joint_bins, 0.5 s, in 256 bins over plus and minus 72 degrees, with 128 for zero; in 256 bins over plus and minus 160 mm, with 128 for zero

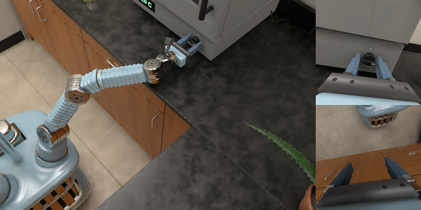R joints -45 14 -29 58 -14 115 12, 424 -202 839, 0 0 -100, 0 100 0, 94. L joints 8 11 -40 54 -83 42 -108, 339 808 971, -1 100 0, 100 1 0, 46. Torso joints 131. Camera 871 71 1915, -37 38 -85, 68 73 3

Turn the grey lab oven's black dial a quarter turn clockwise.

128 128 128 128 128 128 128 255 111 117 131 144 107 142 137 157 128
